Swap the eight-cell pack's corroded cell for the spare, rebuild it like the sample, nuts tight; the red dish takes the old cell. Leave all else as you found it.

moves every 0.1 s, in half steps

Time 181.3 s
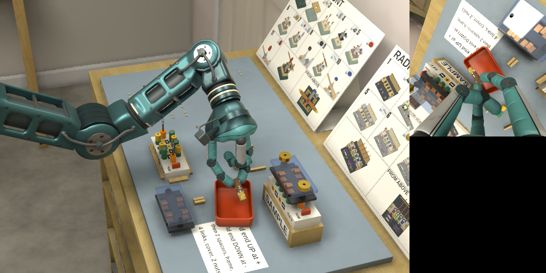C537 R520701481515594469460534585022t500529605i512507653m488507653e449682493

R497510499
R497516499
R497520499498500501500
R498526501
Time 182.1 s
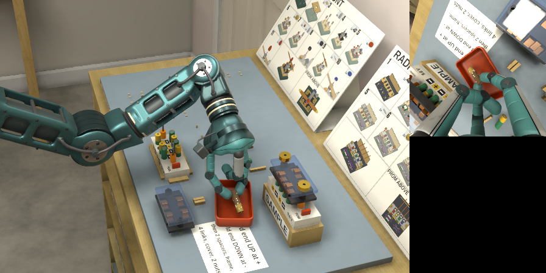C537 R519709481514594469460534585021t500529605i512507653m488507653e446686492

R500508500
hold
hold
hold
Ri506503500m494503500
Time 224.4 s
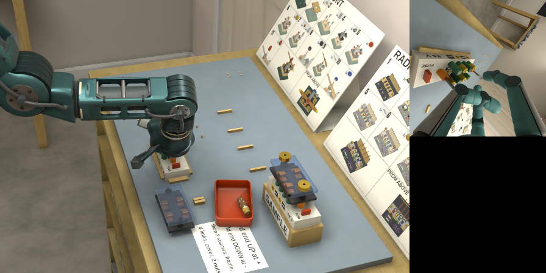C537 R480699518476555580483416552030t500530607i517510653m482510653e426642473

R499496498499498498500t500480530i498499500m502499500
R501494497494496496500t500456542i503502500m497502500
R503492492488494492500t500446537i508505500m492505500
R505490487484490489500t500455518i513508500m487507500
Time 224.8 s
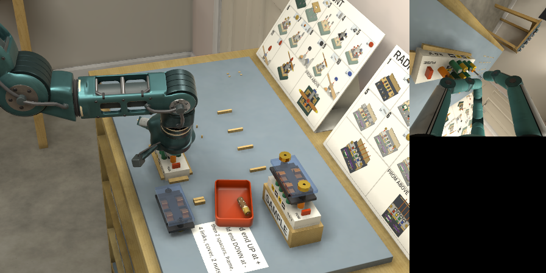C537 R481698517476559577479419555020t500490647i520511652m480512653e426642473

R505490478479488487500t500469506i515509500m485509500
R510488469476486485500t500478501i516509500m484509500
R512490458473484484500t500481500i516509500m484509500
R515492450473484484500i512507500m488507500
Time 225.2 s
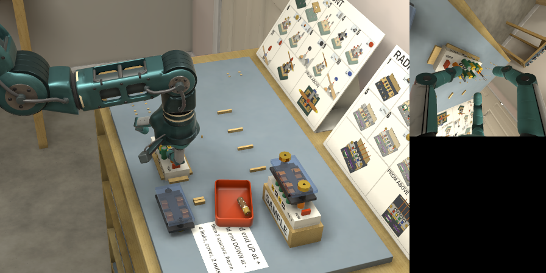C537 R483696510476574563465433565073t500454653i538522653m462522653e425643474

R517496444473484484500
R519498439473484484500
R517502435473484484500
R517504435472484482500
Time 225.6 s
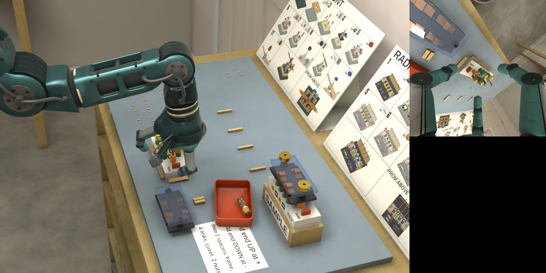C537 R487696496480588544449452572087t500448653i545526653m455526653e424643474

R518508437472484482500
R515512441473484484500
R513516446473484484500
R512520453473484484500
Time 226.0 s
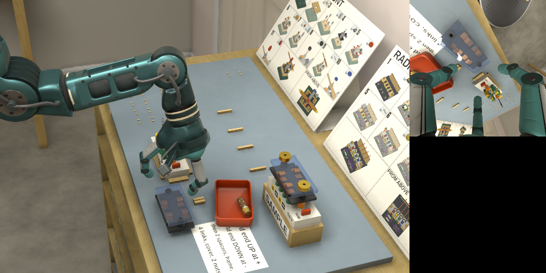C537 R490699483487597523436474572088t500448653i545526653m455526653e421645473

R510522465475486483500
R508524474475486483500
R503524483478488486500
R500520491484490489500
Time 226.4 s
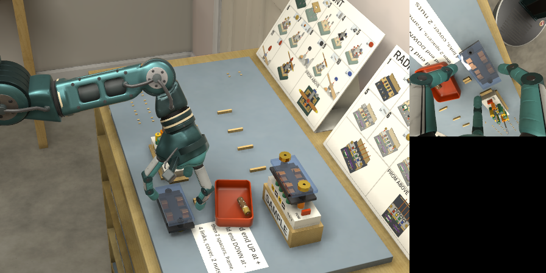C537 R492704476497600504427495568088t500448653i545526653m455526653e416647473

R500510496
hold
R500502500499500498500
hold
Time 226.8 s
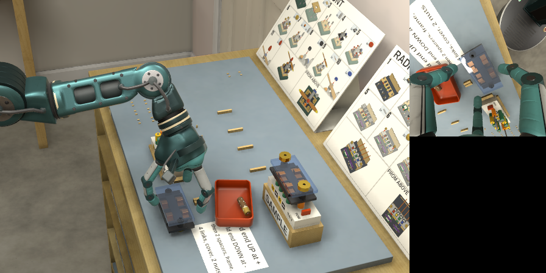C537 R492705475500600501425500566088t500448653i545526653m455526653e414648474

hold
R500500500
R500504500
R500510500
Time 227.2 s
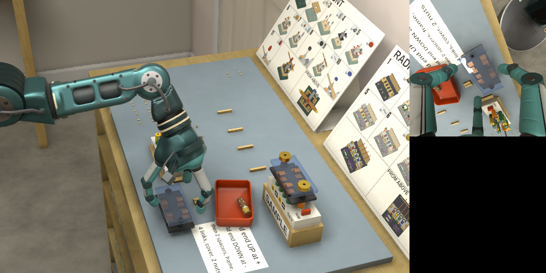C537 R492706475500600501425500566088t500448653i545526653m455526653e414648474

R498516501498500501500
R498522501
R498524501
R500524500
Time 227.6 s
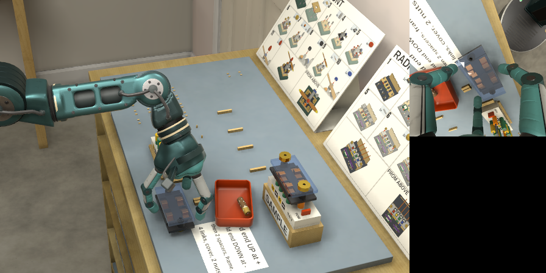C537 R492711475500600500425500566088t500448653i545526653m455526653e414648474

R500522500
R500518500
R500512500
R500506500
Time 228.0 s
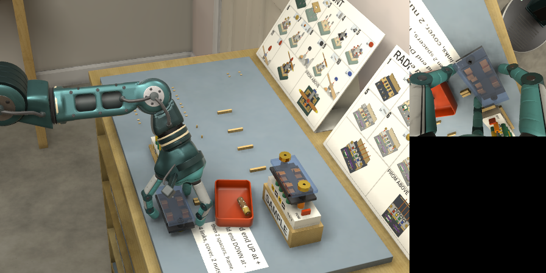C537 R492714475500600500425500566088t500448653i545526653m455526653e415648474

R500502500
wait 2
Rt500506500i495497500m505497500
Rt500511500i490494500m509495500
Rt500503500i497499500m503499500
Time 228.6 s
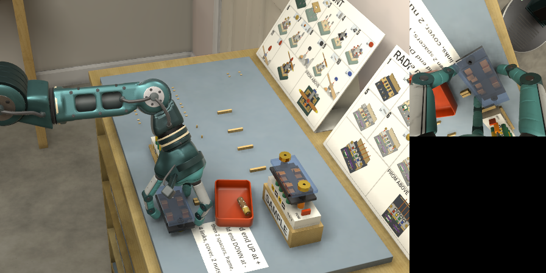C537 R492714475500600500425500566082t500451653i543525653m457525653e415648474

Rt500505499i494496499m506496499
Rt500510498i488493497m513493497
Rt500515497i481489495m519489495
hold
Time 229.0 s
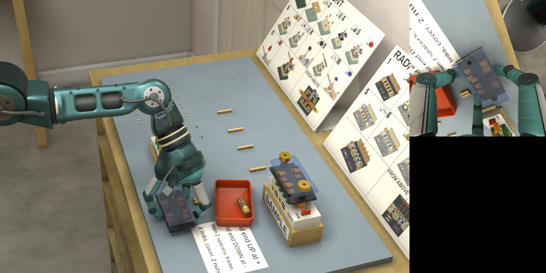C537 R492715475500600500425500566065t500461652i538522652m466519651e415648474

hold
hold
hold
Rm511494497
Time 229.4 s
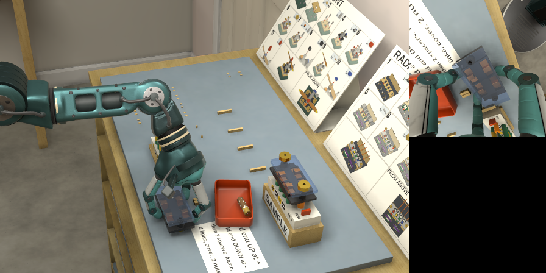C537 R492715475500600500425500566063t500462651i539522652m468518651e415648474

R500496500
R500494500
R500490500t500507498i483490496m510494497
R499482503
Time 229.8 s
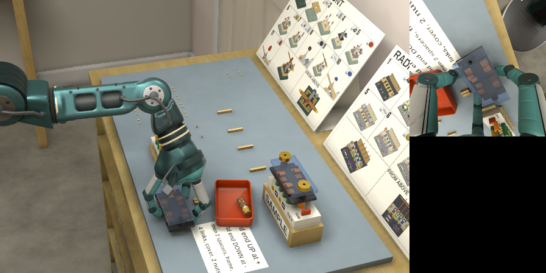C537 R492713475500600500425500566063t500463651i539523652m468518651e414648474

R498472505m509495498
R499462512500502500500
R497456523
R497452538m509495497
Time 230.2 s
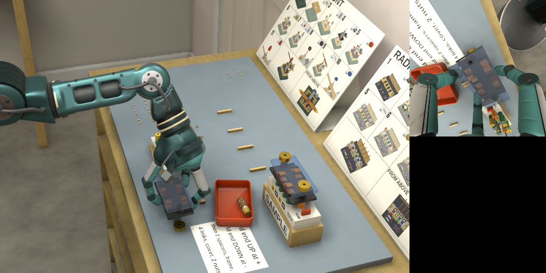C537 R492706478500600500426500567063t500463651i539523653m468518651e414648475

R495450553
R495454566
R492462576
R492472580
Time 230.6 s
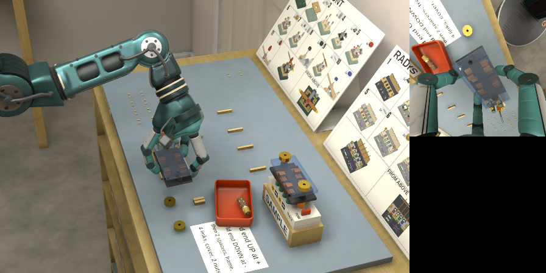C537 R490697491500600500426500567063t500463651i539523653m468518651e416647480

R491480583501502502500
R490488586
R489494584
R492500576
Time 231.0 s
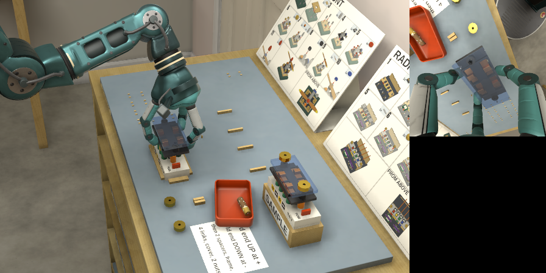C537 R488694510500600500426500567063t500463651i539523653m468518651e419643489

R493504567500500500500
R495508553
R497510537
R498508521
